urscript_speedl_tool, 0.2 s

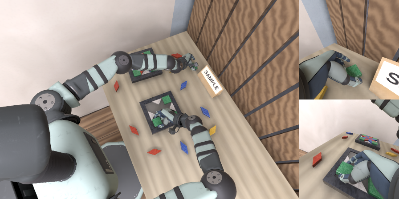R 40 860 234, -56 80 -22, -37 0 93, 23, tips 13 14 104, 12 60 105, 5 37 53, -8 36 47. L 254 876 573, 66 75 -1, -1 0 -100, 40, tips 13 -4 105, 13 -75 105, 5 -36 62, -8 -34 55. Base. Camera 906, 0 93 37, 100 0 0

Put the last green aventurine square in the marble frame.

speedl(in_tool([-0.007, -0.005, 0.013, 0.02, -0.03, 0.02]), a=5) # right
rq_move(232) # right
set_thumb([0.000, 0.000, 0.000]) # right
set_index([0.000, 0.000, 0.000]) # right
set_middle([0.000, 0.000, 0.000]) # right
set_ring([0.000, 0.000, 0.000]) # right
speedl(in_tool([-0.027, 0.001, 0.031, 0.06, 0.01, -0.01]), a=5) # left
rq_move(150) # left
set_thumb([0.000, -0.025, 0.000]) # left
set_index([0.000, 0.031, 0.000]) # left
set_middle([0.000, 0.000, 0.000]) # left
set_ring([0.000, 0.000, 0.000]) # left
set_base([0.000, 0.000, 0.00])
